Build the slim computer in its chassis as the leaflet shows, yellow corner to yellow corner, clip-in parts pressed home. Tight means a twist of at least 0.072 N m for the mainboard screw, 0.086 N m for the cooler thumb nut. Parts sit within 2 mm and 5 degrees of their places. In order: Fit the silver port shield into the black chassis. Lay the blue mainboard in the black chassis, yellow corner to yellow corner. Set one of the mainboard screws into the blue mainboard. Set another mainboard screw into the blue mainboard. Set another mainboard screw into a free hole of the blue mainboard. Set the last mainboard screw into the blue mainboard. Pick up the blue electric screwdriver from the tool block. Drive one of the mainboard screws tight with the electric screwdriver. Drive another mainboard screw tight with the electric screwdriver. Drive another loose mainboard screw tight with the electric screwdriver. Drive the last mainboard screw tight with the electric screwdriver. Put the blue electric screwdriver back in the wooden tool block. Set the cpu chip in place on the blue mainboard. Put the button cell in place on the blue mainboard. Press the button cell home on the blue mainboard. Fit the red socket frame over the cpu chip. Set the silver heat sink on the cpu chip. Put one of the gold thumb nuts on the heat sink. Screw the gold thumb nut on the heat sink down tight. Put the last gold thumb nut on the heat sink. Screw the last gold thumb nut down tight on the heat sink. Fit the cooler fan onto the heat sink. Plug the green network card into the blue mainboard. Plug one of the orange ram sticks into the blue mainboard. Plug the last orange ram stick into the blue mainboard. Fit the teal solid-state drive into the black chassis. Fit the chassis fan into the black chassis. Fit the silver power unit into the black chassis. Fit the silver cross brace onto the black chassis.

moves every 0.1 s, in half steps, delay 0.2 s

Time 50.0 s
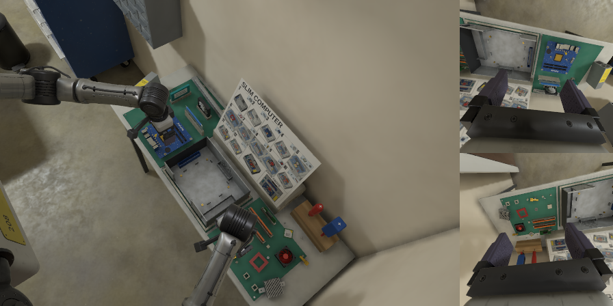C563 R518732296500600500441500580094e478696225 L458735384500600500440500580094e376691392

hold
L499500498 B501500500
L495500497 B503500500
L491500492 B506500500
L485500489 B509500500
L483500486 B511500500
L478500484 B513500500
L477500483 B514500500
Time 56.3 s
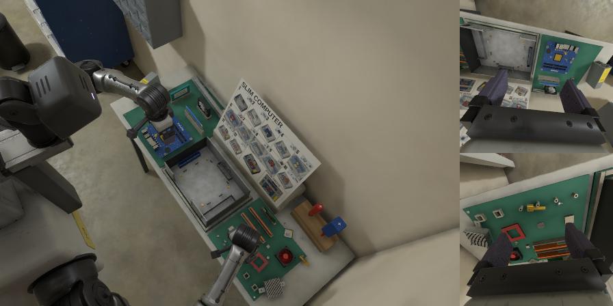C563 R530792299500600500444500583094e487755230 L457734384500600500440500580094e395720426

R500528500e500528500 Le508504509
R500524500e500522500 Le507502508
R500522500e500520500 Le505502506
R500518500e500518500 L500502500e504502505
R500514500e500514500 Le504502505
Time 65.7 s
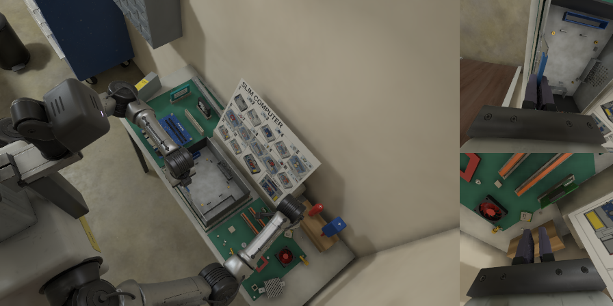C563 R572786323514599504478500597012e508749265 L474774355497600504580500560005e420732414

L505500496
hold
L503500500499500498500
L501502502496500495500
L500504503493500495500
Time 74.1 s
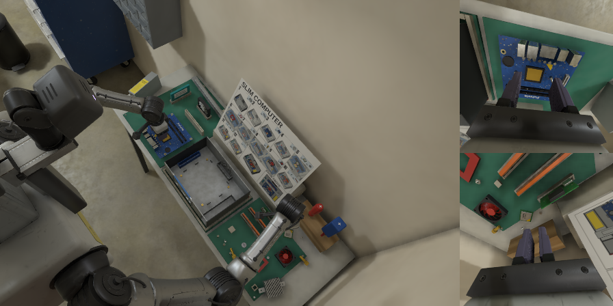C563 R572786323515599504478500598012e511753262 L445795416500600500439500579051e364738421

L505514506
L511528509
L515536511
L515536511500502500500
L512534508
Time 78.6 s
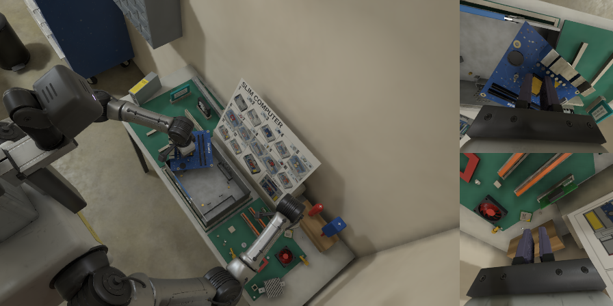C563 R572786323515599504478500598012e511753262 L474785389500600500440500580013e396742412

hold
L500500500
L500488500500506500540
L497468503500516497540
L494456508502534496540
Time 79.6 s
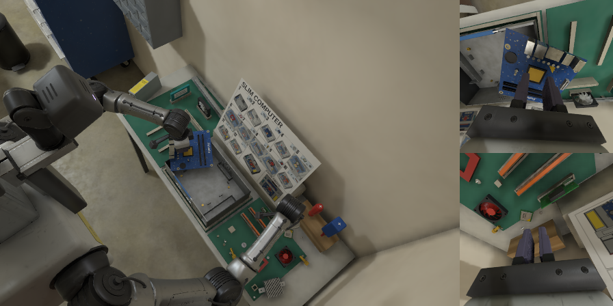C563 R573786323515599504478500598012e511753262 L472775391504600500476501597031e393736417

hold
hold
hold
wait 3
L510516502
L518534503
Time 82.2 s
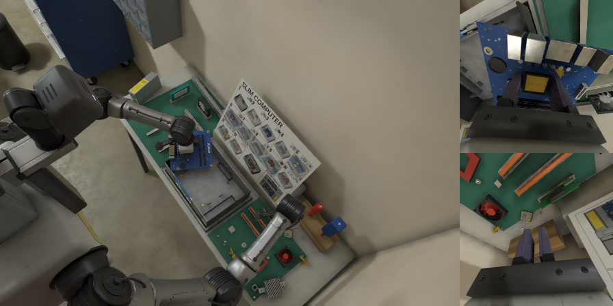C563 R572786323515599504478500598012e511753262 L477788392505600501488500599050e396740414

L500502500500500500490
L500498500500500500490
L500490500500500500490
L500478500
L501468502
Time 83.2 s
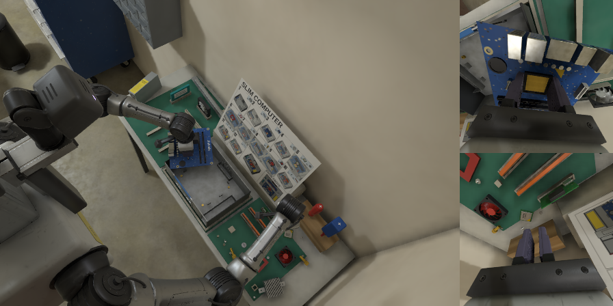C563 R572786323515599504478500598012e511753262 L477783392505600501487500599043e396738415

hold
L506482492498490501500
L511466480500478503500e521490497
L521466463500472503500
L529478451498472504500
L531490444497472503500
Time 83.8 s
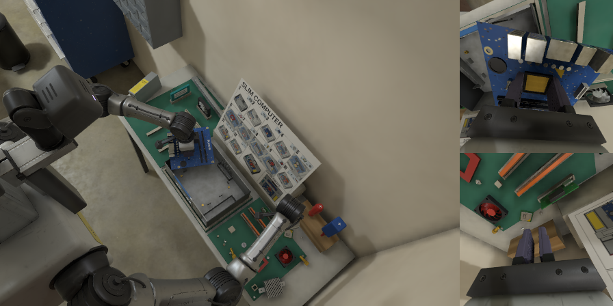C563 R572786323515599504478500598012e511753262 L477781391505600500482501598043e398737415

L532494443498474501500
L532498446500474503500
L532502446498474504500
L531512447500476503500
L529522451498478501500
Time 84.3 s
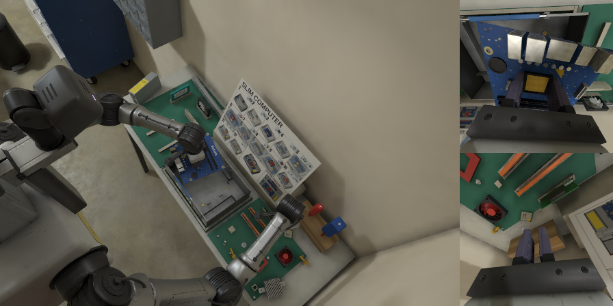C563 R572786323515599504478500598012e511753262 L486777377502600500456501590043e410740407

L524538461498484501500
L516550473500488500500
L507558486
L502560496500498500500
L498562501e497514487
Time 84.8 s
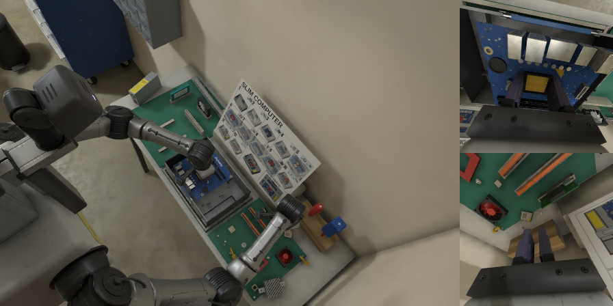C563 R572786323515599503478500598012e511753262 L492783366500600499442501581043e417745396

L501560502e498512489
L500556500
L500546500
L500526500
hold
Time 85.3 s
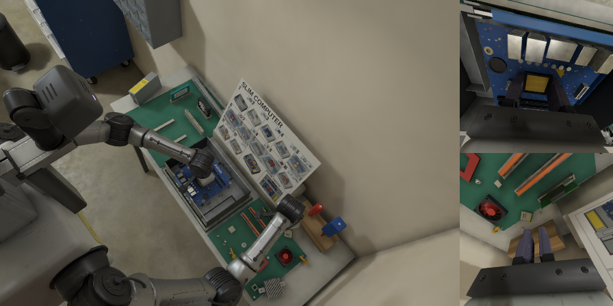C563 R572786323515599504478500598012e511753262 L493800365500600500440500580043e416749392

hold
L500498500
hold
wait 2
L497504497
L496510493
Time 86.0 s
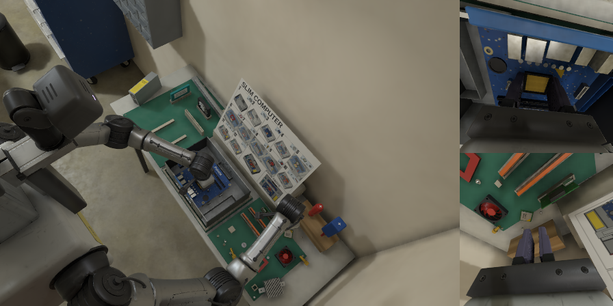C563 R572786323515599504478500598012e511753262 L493805365500600500440501580043e416750391

L496510493501498502500
L500504497
L501506502500500500500
L501510502
L498508501
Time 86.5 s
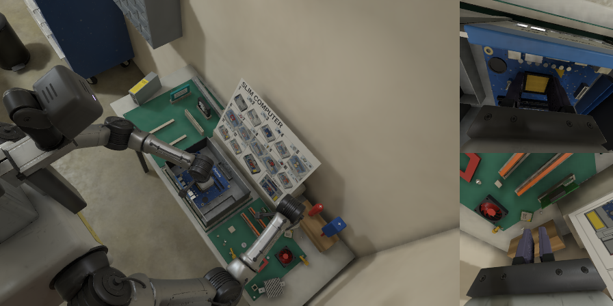C563 R572786323515599504478500598012e511753262 L492807364500600500439500580043e416751390

hold
hold
hold
L500502500
L500506500
hold
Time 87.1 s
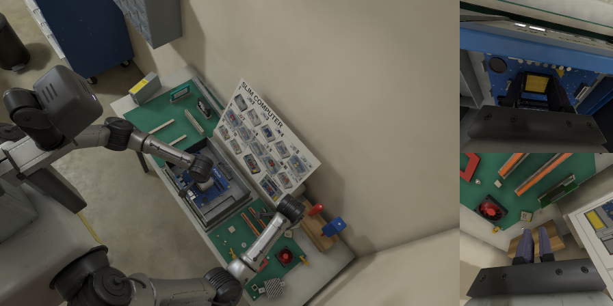C563 R572786323515599504478500598012e511753262 L492809364500600500440500580043e415752390

hold
L500498500
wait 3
L500500500500500500510
L500500500500500500504
hold
hold
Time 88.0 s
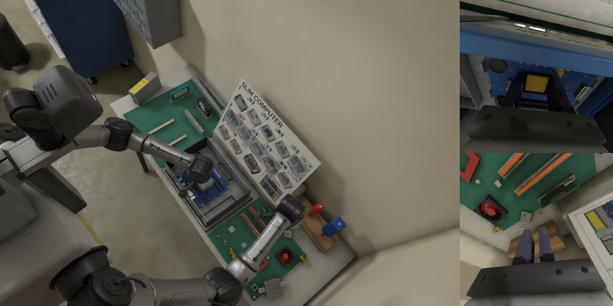C563 R572786323515599504478500598012e511753262 L492809364500600500440500580043e415752389

hold
hold
R500500500500500500528
R505502503497488508500 L500492500
R511510509493474517500 L500480500
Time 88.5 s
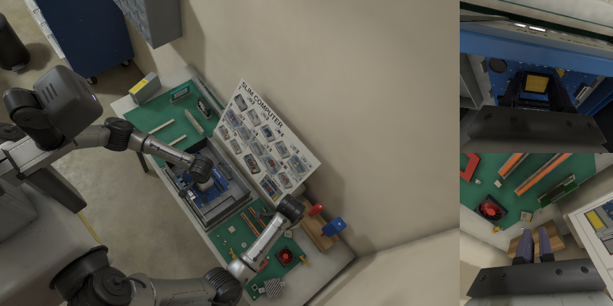C563 R572786323515599504478500598012e511753262 L492809364500600500440500580047e415752389

R516538512493468519500 L503472500
R513574512494472518500 L501474502
R505584506495482512500 L498484501
R500570503498492504500
R500542500
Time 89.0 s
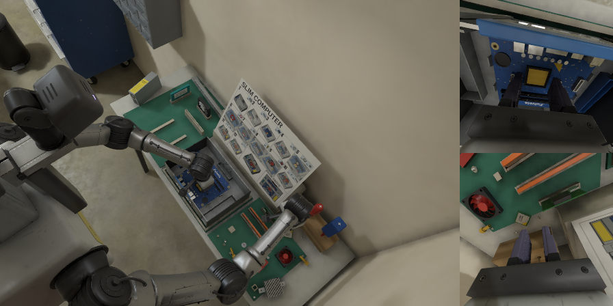C563 R575794325502600501460500591027e514748269 L492804364500600500440500580047e415751391

hold
hold
hold
hold
hold
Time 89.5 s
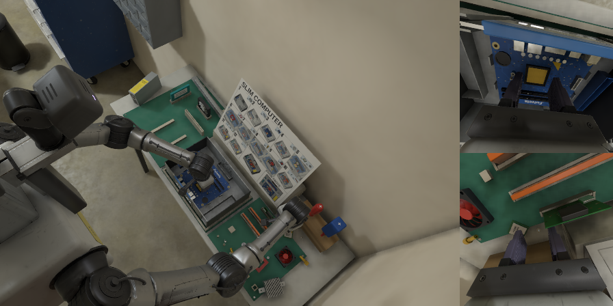C563 R575803326500600500456500590040e514748272 L492804364500600500440500580047e415751391

hold
R500500500500500500473
hold
hold
hold
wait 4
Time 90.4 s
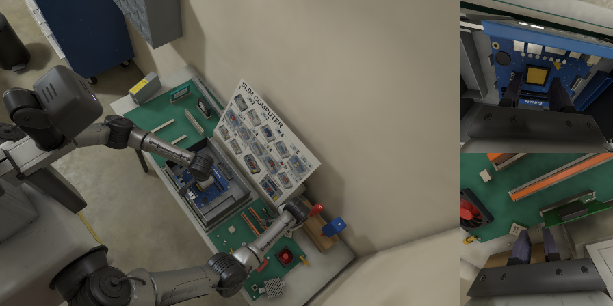C563 R575803326500600500456500590019e514748272 L492804364500600500440500580047e415751391

R501506502
R503520503
R504530505
R503530503
R501526502
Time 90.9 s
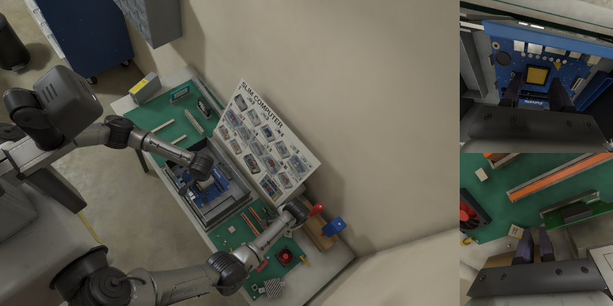C563 R576805326500600500456500590013e514748273 L492804364500600500440500580047e415751391

R500520500
R500516500
R500510500
R500508500
hold
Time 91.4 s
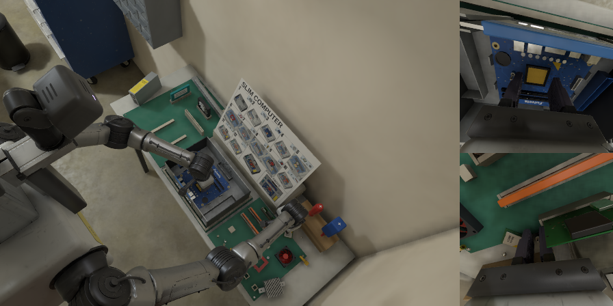C563 R576812326500600500456500590013e513747277 L492804364500600500440500580047e415751391

hold
R500502500501500502495
hold
R500502500500500500495
hold
hold
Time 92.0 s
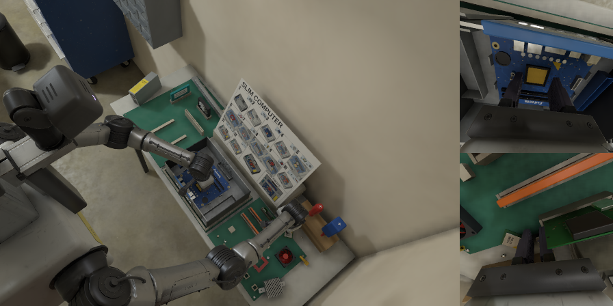C563 R576812326500600500456500590013e513747277 L492804364500600500440500580047e415751391

R498502501500500500497
hold
hold
R499502498
R499502498500500500497
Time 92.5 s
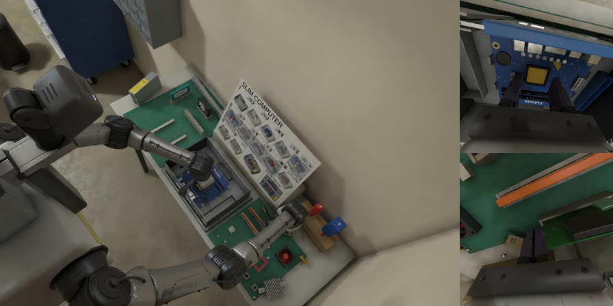C563 R576812326500600500456500590002e513747278 L492804364500600500440500580047e415751391

hold
hold
R500478500 L511488482486490493470
R500448500 L524476463473478487500
R500416500 L538464443459468480500
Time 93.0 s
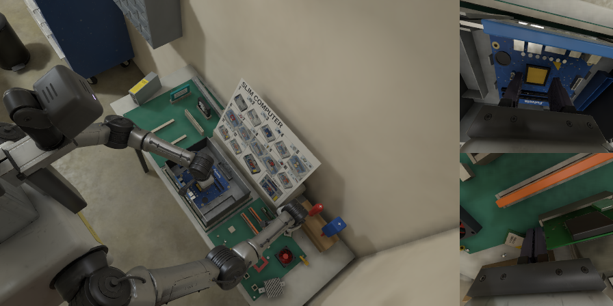C563 R576812326500600500456500590002e513747277 L492804364500600500440500580047e415751391

R496400498504500502500 L544458432450462480500
R476398500520496504500 L546452428443460480500
R452408497535492507500 L548450427440460483500
R425440493550488509500 L546450428437462489500e496528456
R410468494563486511500 L545450427437466491500e501526449
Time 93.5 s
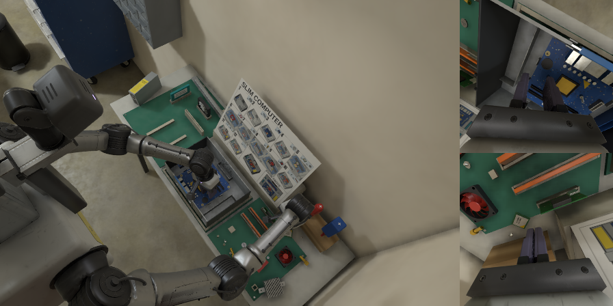C563 R574792327499600506456495589002e514749269 L502794350520592466423536553023e413757385

R401484493570484511500 L544448432435468493500e503526442
R400490492573486508500 L543448434435472495500
R400492492575488507500 L536458444445478498500
R401492493573488505500 L526468459460486500500
R403490492575490504500 L513484481479494500500
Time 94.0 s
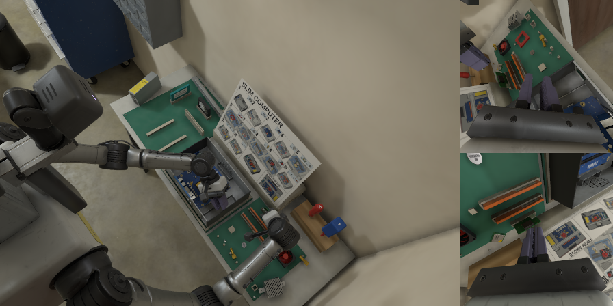C563 R554782325490586550448452571002e497765248 L513782333540563434418557505017e414763371

R404488490576492502500 L506494495492498499500
R404488488575494501500 L500500500
R409488487571496499500
R426490485558498500500
R447492488543500500500
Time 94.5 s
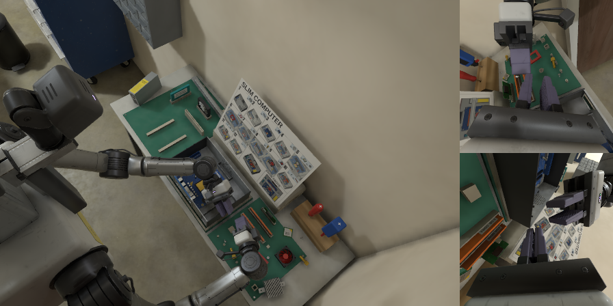C563 R529779322481537591446419522002e466778239 L518776326547545424419556483017e415765365

R473494494524500500500
R492498499
hold
hold
hold
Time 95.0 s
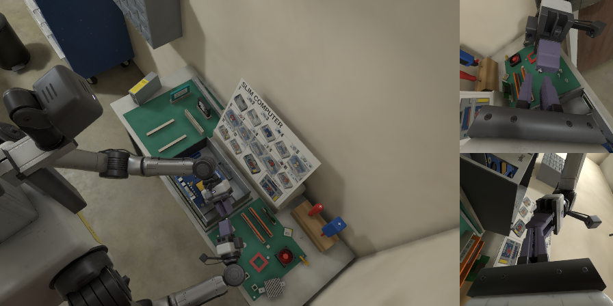C563 R515777319480500598445417489002e449781241 L517776326547545424419556483017e415765365

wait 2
L503506492504506502500
L507512486507512502500
L507508483
L504502486503504500500
hold
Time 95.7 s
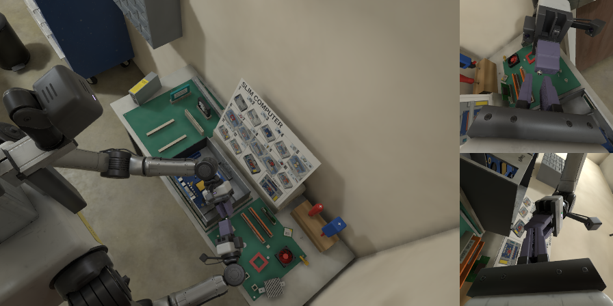C563 R515777319480500598445417489002e449781241 L518778325543547423418556488017e417763365

hold
hold
L500500500500500500495
hold
hold
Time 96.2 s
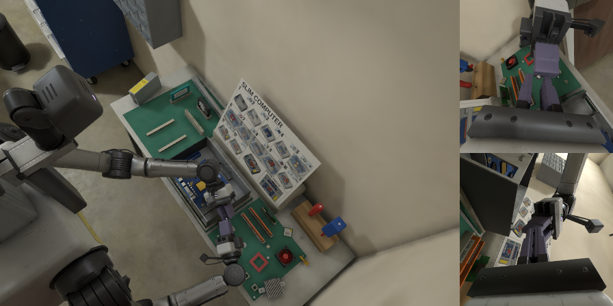C563 R515777319480500598445417489002e449781241 L518778323542548423418556490017e418763364

hold
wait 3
L500502500500500500496
hold
hold
hold
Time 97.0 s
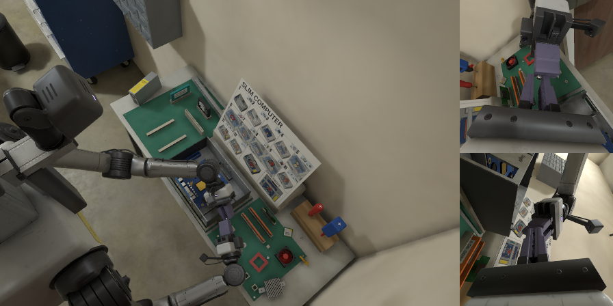C563 R515777319480500598445417489002e449781241 L519778323542548423418556490012e418763364

L497500500500500500497
hold
L497502500
hold
L497502500500502500497
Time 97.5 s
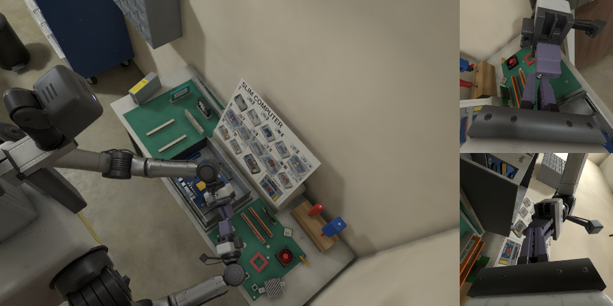C563 R514777319479500598445417489002e449781241 L519778323542548423418556489009e418763364

hold
hold
L500500500500500500500
hold
hold
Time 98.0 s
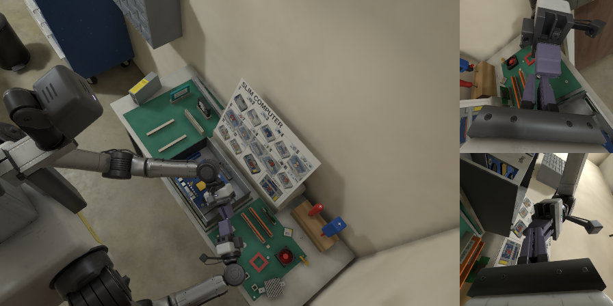C563 R514777319479500598445417489002e449781241 L519778323542548423418556489009e418763364

hold
L500500500500500500500
hold
hold
hold
hold
L500500500
hold
hold
hold
L500500500500500500507
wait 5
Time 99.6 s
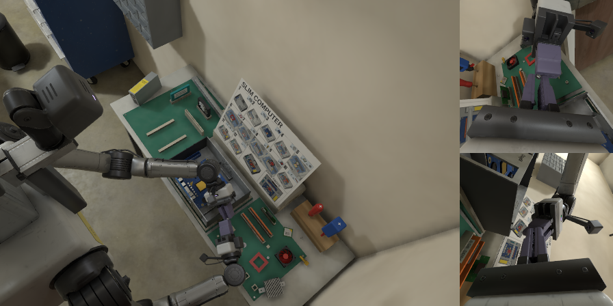C563 R515777319480500598445417489002e449781241 L519778323543547423417555488010e418763364

L498500501
L497502503502502499500
L496504501
hold
hold
L500500500501500502495
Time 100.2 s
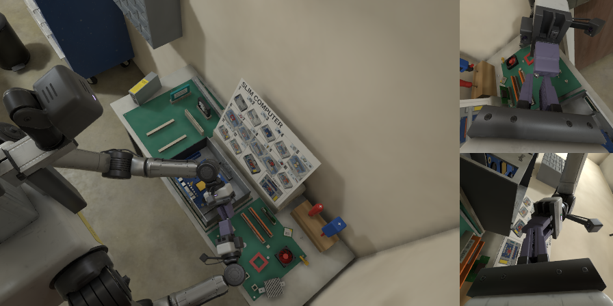C563 R515777319480500598445417489002e449781241 L518778323542548423418556490016e418763364

hold
hold
L499502498500500500497
L499502498
L497502500500502500497
hold
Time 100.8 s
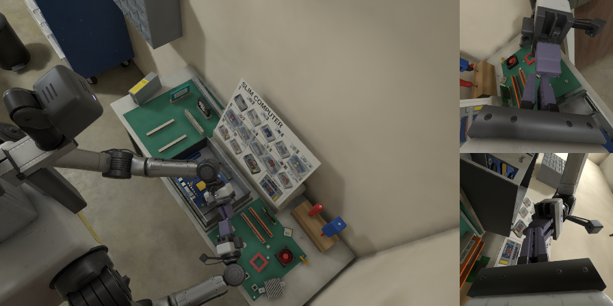C563 R514777319480500598445417489002e449781241 L519778323542548423418556489009e418763364

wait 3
R500500500500500500500
hold
hold
L500502500500500500500
R500500500
hold
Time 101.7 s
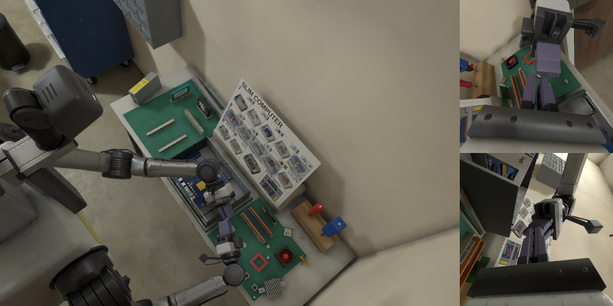C563 R514778319479501598445417489002e449781241 L518778323542548423418556490008e418763364

hold
L500500500
R500498500500500500513
hold
R500500500
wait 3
R500500497500500500526 L498498501
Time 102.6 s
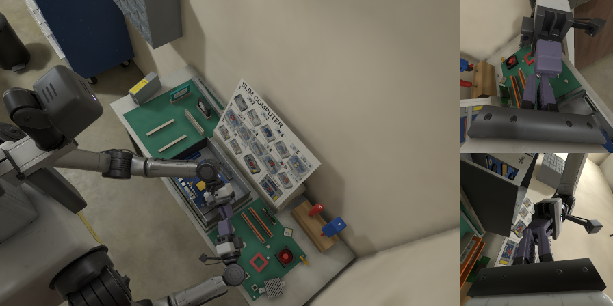C563 R514777319480501598445417489015e449781241 L518778323542548423418556490008e418763364

R504502480497500497500 L494496521503500500500
R508506464491500489500 L488494545509500498500
R508520467476498473500 L484506573529502494500
R506534482463494458500 L477524592552506487500
R503540492454490450500 L474536607566508485500
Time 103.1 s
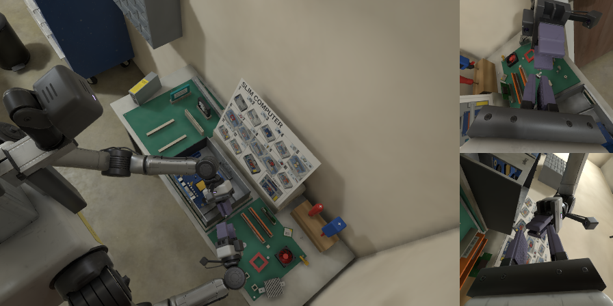C563 R515778316480504598443418491041e450780238 L517777328542550424418556491008e416763367

R503540495451486447500 L474538610572510485500
R503540492450480448500e543484468 L474538607573512490500
R505538490448476450500e549484474 L473536609574514491500
R505538493449472454500e555482478 L474534613574514494500
R503538492449470457500e559480483 L472534614574516497500
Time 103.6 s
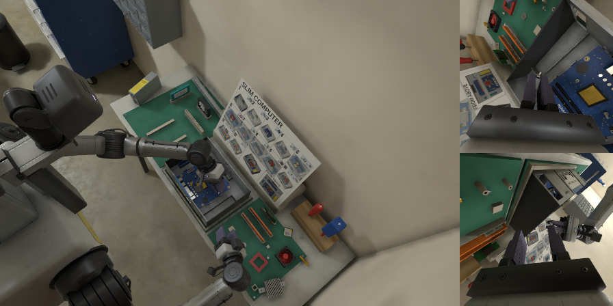C563 R516788312481549585413451510041e458777227 L511786354546579458426559531008e409759384

R505538488447466461500e564478492 L472532611572516501500
R505536488447462464500e569478501 L471532610572516504500
R506534489446460468500e570478511 L473530603568514505500
R505532488447460472500e567480519 L477532592561514506500
R505526490456466480500e554484522 L485538558539508506500
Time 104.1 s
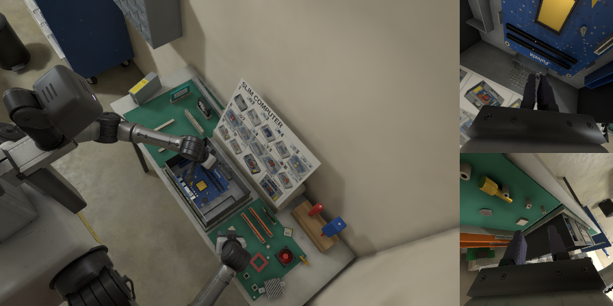C563 R517798310489587547401490495041e474772224 L503794383545589509435525571008e403753398

R503518492467474486500e538488520 L493544525517504504500
R502510493481486493500 L498532504504500502500
R500504497492494499500 L500514500
hold
hold
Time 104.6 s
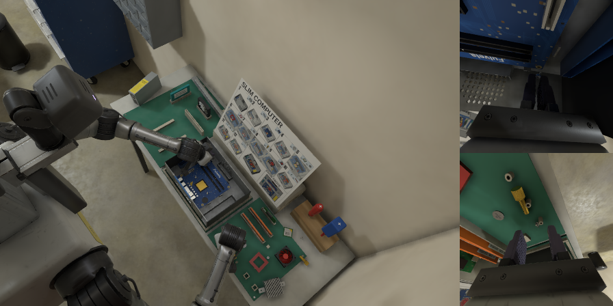C563 R518803308497599512405501470041e486768228 L500804397543584533440500580008e401752400

hold
hold
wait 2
L500504497
L500510497
L500514500
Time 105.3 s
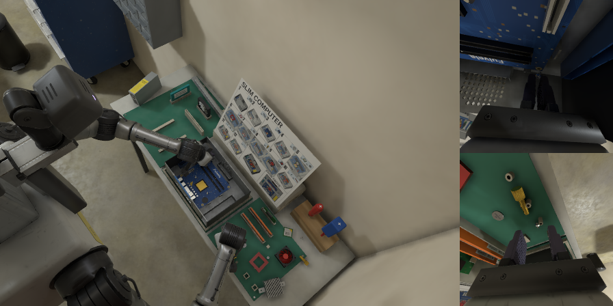C563 R518804308496599511405500469041e487768229 L500804397543584533439500579008e401753400

L500510500
L498508501
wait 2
L497506500
hold
L496504498
L494504500
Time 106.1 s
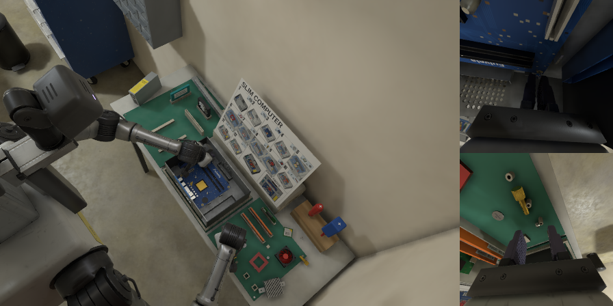C563 R518804308496599511405500469041e486768229 L500805396543584533439500580008e401753399

hold
R499500498 L495504504
L498504504
hold
L500504506
hold
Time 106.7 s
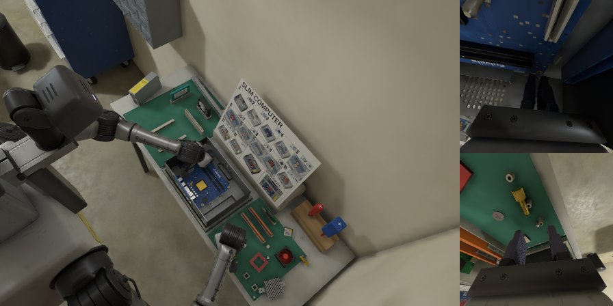C563 R518803307496599511405500469041e486768229 L500805396543584533439500580008e401753399

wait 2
L501504504
hold
L504504505
L503504503
L501504502
L499504498
